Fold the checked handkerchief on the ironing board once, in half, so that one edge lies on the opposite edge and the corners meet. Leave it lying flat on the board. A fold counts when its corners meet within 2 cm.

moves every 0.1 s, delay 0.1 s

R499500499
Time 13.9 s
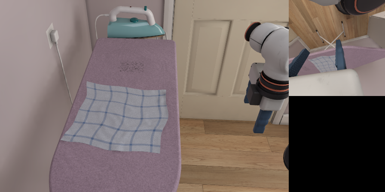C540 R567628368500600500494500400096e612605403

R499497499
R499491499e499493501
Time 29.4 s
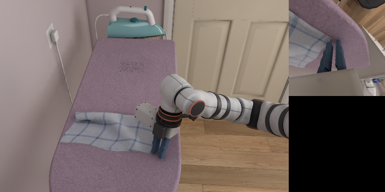C540 R510668381484597483577502436014e580645399

R465486518502499512496
R453489524501502515500
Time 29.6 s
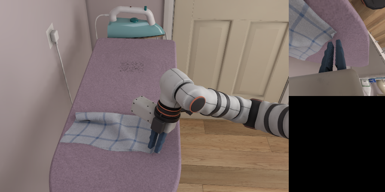C540 R505663383477596486579510439009e578644399

R448489528502502517500
R447490529504502517500
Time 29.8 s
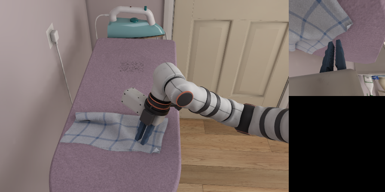C540 R494661389466593486577519439009e573646395

R447494529506502515500
R446499529508502514500
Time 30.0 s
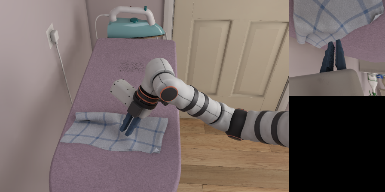C540 R480659398453588490572532439009e562647388

R446504529509503513491
R446508528511503512500
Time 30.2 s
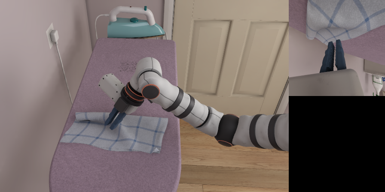C540 R468660404445584496568542440009e554646383

R448509526513503511500
R453505521513503511500
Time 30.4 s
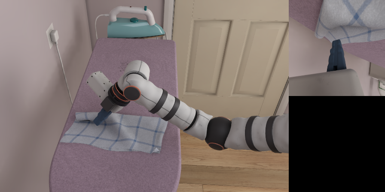C540 R459662408441580501565549442000e550644380

R462503518512503510500
R484509528512505504500
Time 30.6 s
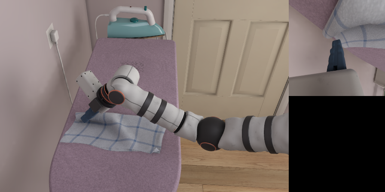C540 R449663413435576509560558445000e543640376

R503516538512507498500
R509515533509507495500
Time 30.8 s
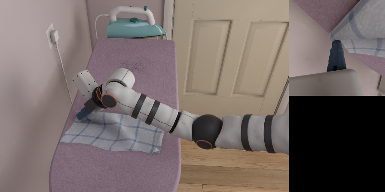C540 R447665419435574518558563448000e540636374

R506508520506505495500
R503501507503503496500
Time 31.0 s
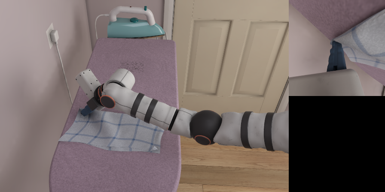C540 R449668426439575524558563449000e539633375

R502494500500502496510
R503485498498502495500
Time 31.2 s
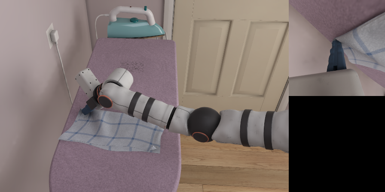C540 R449668427442577526559562449000e537630374

R505477497497502494535
R513472492495503490500
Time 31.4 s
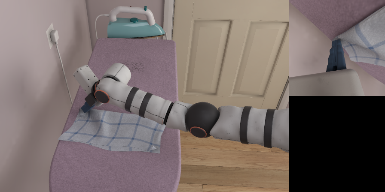C540 R449664427445580525561559447006e535626374

R522469487493502486540
R530467482491502483525
